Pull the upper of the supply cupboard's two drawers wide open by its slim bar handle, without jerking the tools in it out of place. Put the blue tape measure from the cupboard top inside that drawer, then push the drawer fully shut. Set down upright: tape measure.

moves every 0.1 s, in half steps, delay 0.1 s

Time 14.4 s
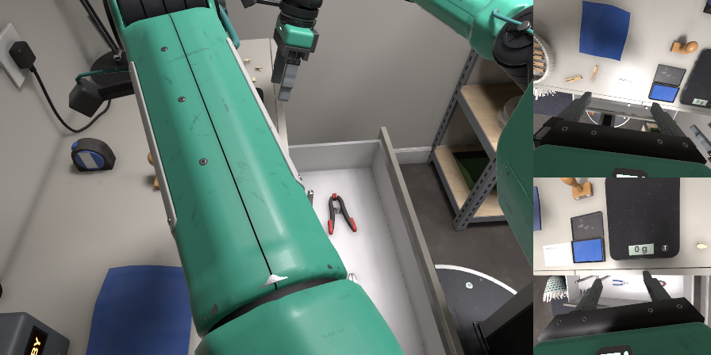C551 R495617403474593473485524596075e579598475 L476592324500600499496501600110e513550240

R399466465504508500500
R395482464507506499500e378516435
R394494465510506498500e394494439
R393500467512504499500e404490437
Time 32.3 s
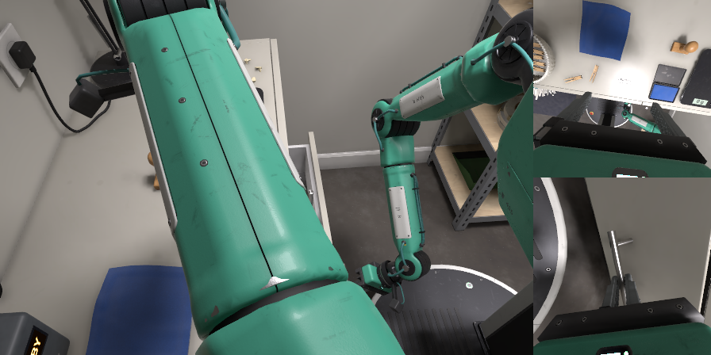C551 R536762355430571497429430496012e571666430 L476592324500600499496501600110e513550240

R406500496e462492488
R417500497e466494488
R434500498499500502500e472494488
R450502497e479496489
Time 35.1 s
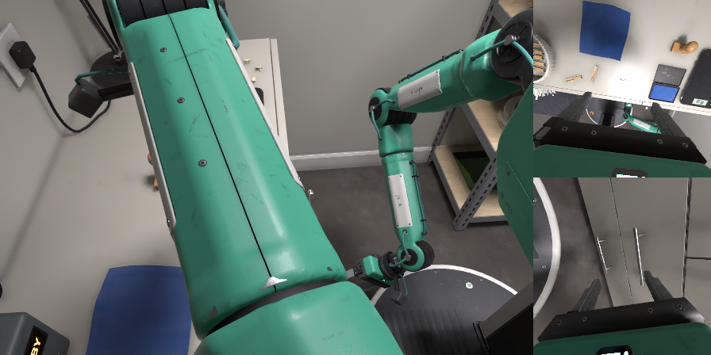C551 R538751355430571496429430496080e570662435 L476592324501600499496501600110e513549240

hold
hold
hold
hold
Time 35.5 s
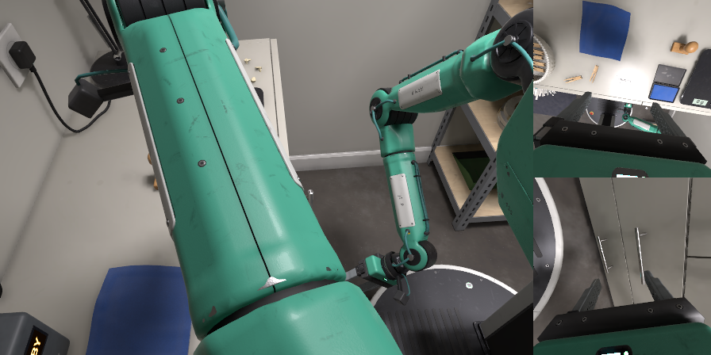C551 R539751355430571496429430496080e571662435 L476592324501600499496501600110e513550240

hold
hold
hold
hold
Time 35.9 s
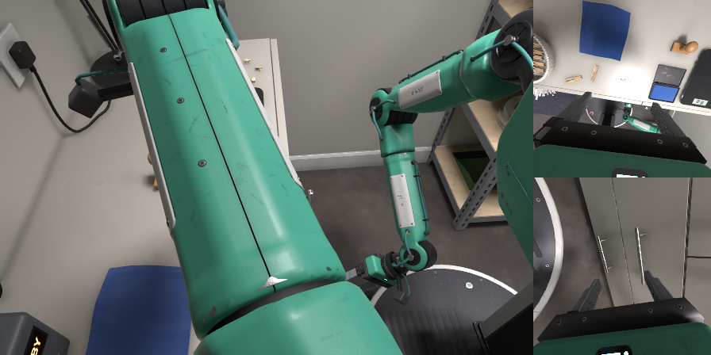C551 R539751355430571496429430496080e571662435 L476592324501600499496501600110e513550240

done
